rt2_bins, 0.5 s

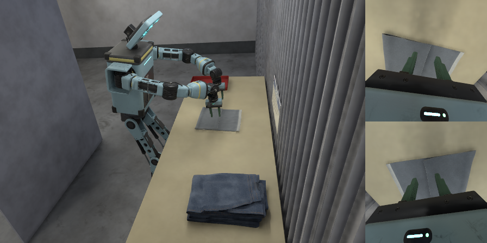R 576 -119 115, 9 0 -100, -100 -3 -9, 44. L 578 138 113, 8 1 -100, 100 -1 8, 44. Base. Camera 769 -1735 1127, -22 81 -54, 97 20 -10

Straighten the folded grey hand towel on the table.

0 128 128 128 128 128 128 153 128 128 128 128 128 128 152 217 128 128
